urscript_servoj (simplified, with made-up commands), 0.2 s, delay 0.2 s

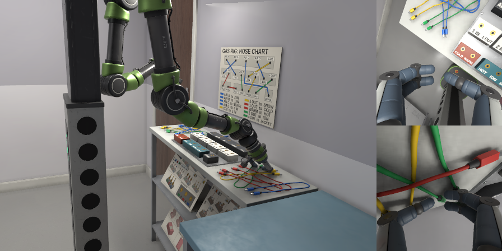R joints -5 3 70 -32 -41 -63, 591 -169 858, 54 38 -75, -26 92 28, 16, tips 0 -17 129, 12 16 131, -12 16 131. L joints 25 -15 130 25 -104 98, 356 339 1062, 0 30 -95, 46 -85 -27, 16, tips 0 17 129, 12 -16 131, -12 -16 131. Torso joints 814. Base. Camera -215 -1118 1334, 41 88 -24, 91 -42 3
right: servoj([-0.0861, 0.0510, 1.2159, -0.5650, -0.7169, -1.0952])
right: rq_move(223)
right: set_thumb([0.000, -0.017, 0.129])
right: set_index([0.012, 0.016, 0.131])
right: set_middle([-0.012, 0.016, 0.131])
left: servoj([0.4290, -0.2644, 2.2695, 0.4358, -1.8214, 1.7191])
left: rq_move(223)
left: set_thumb([0.000, 0.017, 0.129])
left: set_index([0.012, -0.016, 0.131])
left: set_middle([-0.012, -0.016, 0.131])
set_torso([0.814])
set_base([0.000, 0.000, 0.0000])

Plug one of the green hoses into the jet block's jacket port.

right: servoj([-0.0966, 0.0756, 1.1843, -0.5749, -0.7165, -1.0773])
right: rq_move(221)
right: set_thumb([0.000, -0.018, 0.130])
right: set_index([0.012, 0.017, 0.131])
left: servoj([0.4284, -0.2631, 2.2683, 0.4356, -1.8215, 1.7198])
left: set_index([0.012, -0.016, 0.130])
left: set_middle([-0.012, -0.016, 0.130])
set_base([0.000, 0.000, -0.0005])
